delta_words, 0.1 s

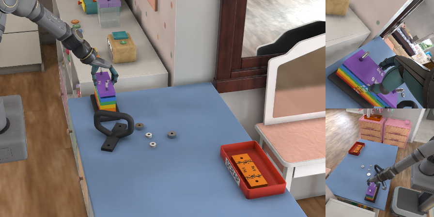R -204 963 1767, 0 100 -1, 97 1 24, 49, tips 12 10 105, 20 71 105, 5 72 105. Base. Camera 1081, 1 52 85, 100 -2 0

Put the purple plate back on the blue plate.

R down 7 tipaway 0 close 13t500506499i500497500m500497499 B500500500
